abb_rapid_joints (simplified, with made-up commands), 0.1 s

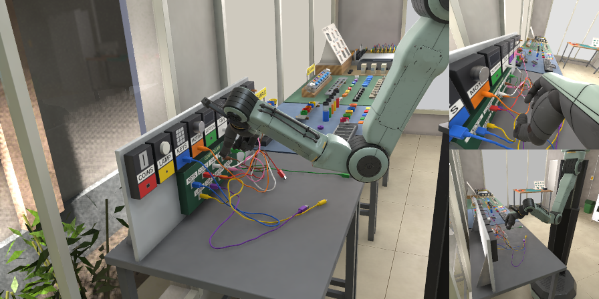R joints 25 16 107 -49 -110 102, 478 -364 1075, 29 -36 -89, -77 -64 1, 16, tips 22 32 129, 23 81 130, 8 53 89, -14 49 80. Torso joints 778. Base. Camera 825 768 1550, -26 -89 -36, -95 31 -8
MoveAbsJ [24.6,16.4,107.1,-48.5,-109.5,102.2], v10, fine, tool0;
g_MoveTo 16.0;
Set_thumb [22.1,31.7,128.5];
Set_index [22.9,81.0,130.3];
Set_middle [8.0,52.6,89.2];
Set_ring [-13.6,48.8,79.5];
Set_torso [777.8];
Set_base [0.0,0.0,0.0];

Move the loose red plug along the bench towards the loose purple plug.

MoveAbsJ [28.2,11.4,112.0,-48.1,-108.6,102.1], v400, fine, tool0;
g_MoveTo 16.2;
Set_thumb [22.0,31.6,128.5];
Set_index [22.6,80.9,130.2];
Set_middle [8.1,52.8,89.0];
Set_ring [-13.6,48.7,79.3];
